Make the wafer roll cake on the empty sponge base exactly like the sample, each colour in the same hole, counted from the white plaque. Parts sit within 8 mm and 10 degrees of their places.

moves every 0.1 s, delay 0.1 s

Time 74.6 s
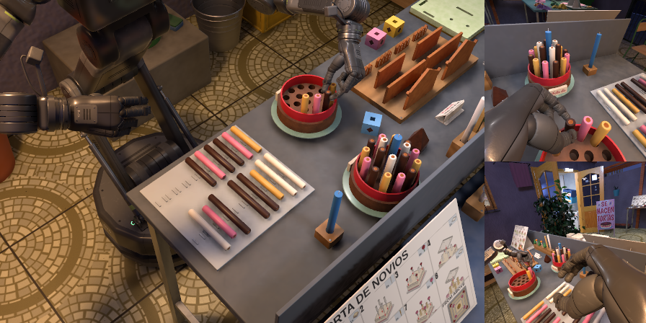C552 R447694436547561564588472462024t515527624i523566626m507566625r490540566l479539560e343706449 L557749499447578466445498583009t515470624i516437625m507455563r489457556l479460552e519736589

L486481496500504494500i500498500m500503506r500502506l500501505
L475485491499508489500m500501506r500501504
L466488488499511484500l501500502
L457491485498514479500m500499504r500500502l501500502
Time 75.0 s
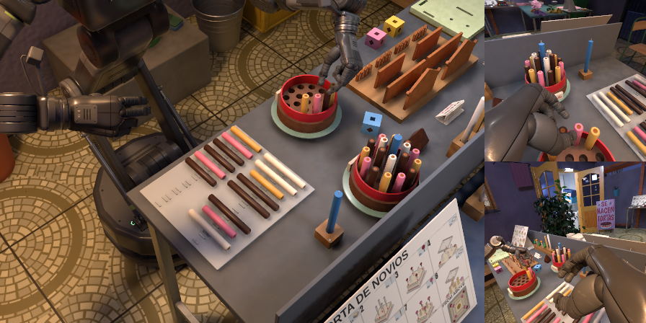C552 R447694436547561564588472462024t515527624i523566626m507566625r490540566l479539560e343705449 L552741497451581468449503586011t515472624i515434625m507458569r490459561l478461556e520735589

L452493484498516476500m500499503
L448496482498517475500r500500502
L447499482498517474500m499500502r500500502l500500502
L447503482498517474500r500500502
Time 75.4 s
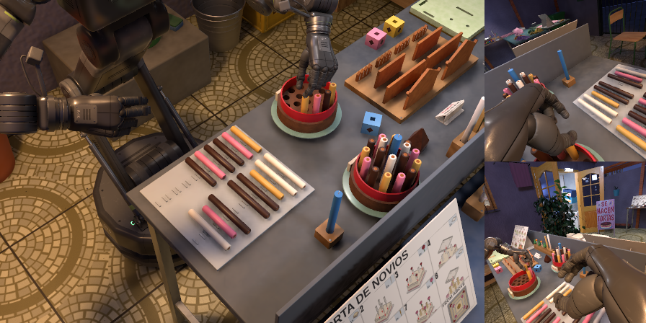C552 R447694436547561564588472462024t515527624i523566626m507566625r490540566l479539560e343706449 L535739491472592474470517594011t515472624i515434625m507456572r490459563l479461558e517738589

L448506483498517474500r500500502e488509492
L448509483498517475500m500500501
L448512483498517475500
L447516483498517475500
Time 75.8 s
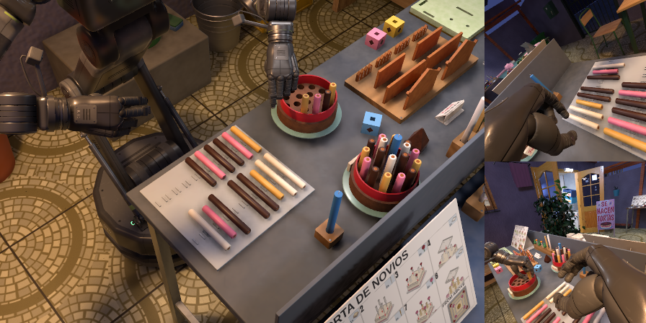C552 R447694436547561564588472462024t515527624i523566626m507566625r490540566l479539560e343706449 L516742485500597475500525597011t515472624i515434625m506457574r490459565l478461560e513741587

L448520484498517474500
L449523484498517475500
L450526485498517475500
L449529484498517474500
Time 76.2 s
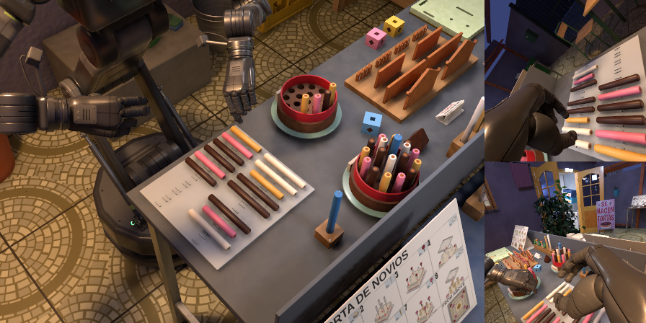C552 R446694436547561564588472462024t515527624i523566626m507566625r490540566l479539560e343706449 L499748479523593471526523594011t515472624i515434625m506457574r490459566l478461560e507744583

L449532484498517474500
L451533485498517475500
L454532486498516477500
L460528488498514480500
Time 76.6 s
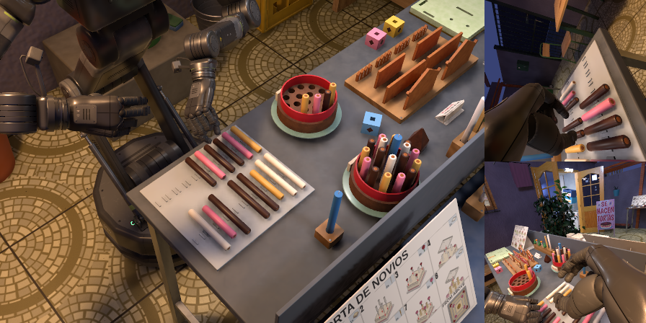C552 R446694436547561564588472462024t515527624i523566626m507566625r490540566l479539560e343705449 L478760471548578459555510583011t515472624i515434625m506457574r490459566l478461560e499748578

L467524490499511484500
L478520494499508489500
L486516496500505493500
L494510499
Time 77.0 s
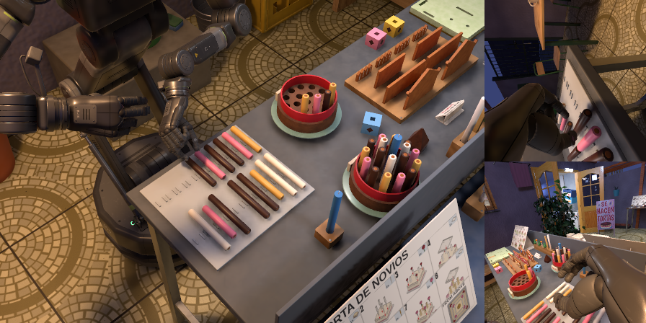C552 R446694436547561564588472462024t515527624i523566626m507566625r490540566l479539560e343705449 L465769467557565450568497573011t515472624i515434625m506457574r490459566l478461560e493750574

L498503500500501499500
hold
hold
hold
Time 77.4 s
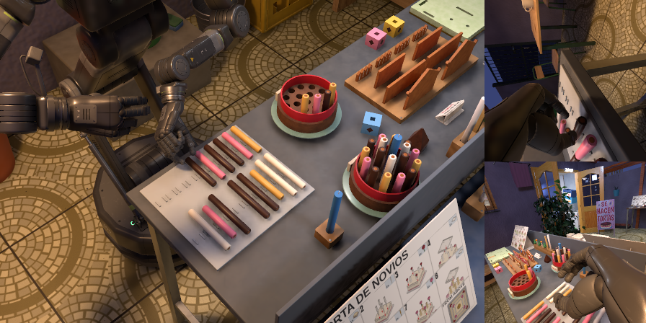C552 R446694436547561564588472462024t515527624i523566626m507566625r490540566l479539560e343705449 L463772466558563448570495571011t515472624i515434625m506457574r490459566l478461560e492750574

hold
hold
L502500500
hold
hold
L501499501
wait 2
L500504500
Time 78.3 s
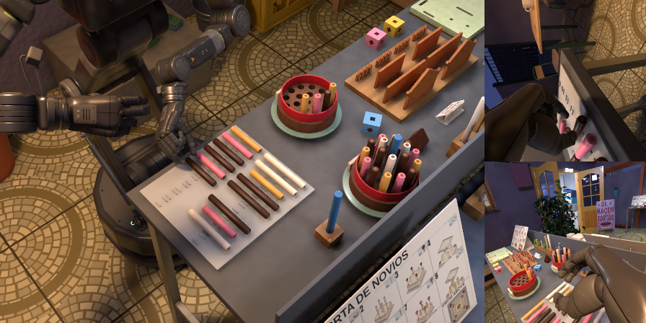C552 R446694436547561564588472462024t515527624i523566626m507566625r490540566l479539560e343705449 L464772466558563448570495572011t515472624i515434625m506457574r490459566l478461560e492750574

L500508500
L500511501
L500510501500499500500
L500507501
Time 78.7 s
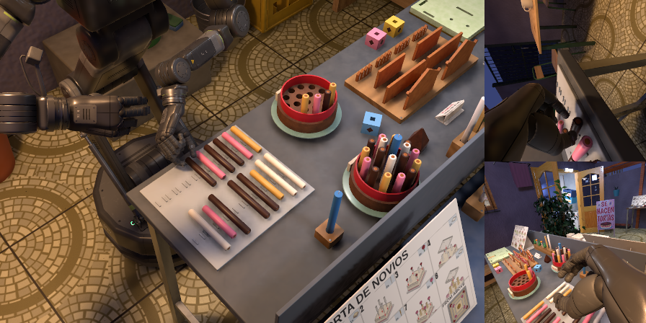C552 R446694436547561564588472462024t515527624i523566626m507566625r490540566l479539560e343705449 L464774466558563448570495572011t515472624i515434625m506457574r490459566l478461560e491750575

hold
hold
hold
L501500501i500503500
L501501500
